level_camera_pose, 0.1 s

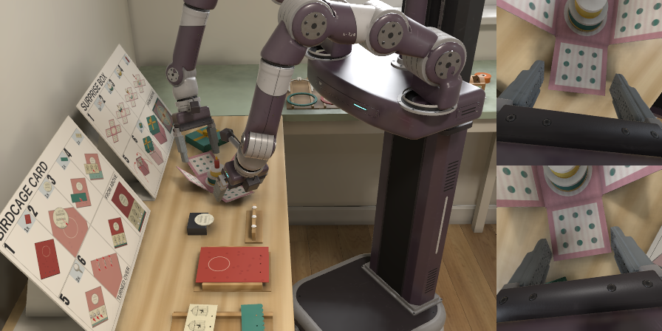R -154 759 1311, 19 92 -35, -87 -1 -49, 82. L -51 758 1131, -25 84 48, 88 -1 47, 91. Base. Camera 1592, -2 52 85, 100 3 0
R462690578519592465413499451082 L487689533475584548588499547091 B500500500

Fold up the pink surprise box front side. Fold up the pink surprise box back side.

R462690578520591463412500452092 L487690532474583549588499547092
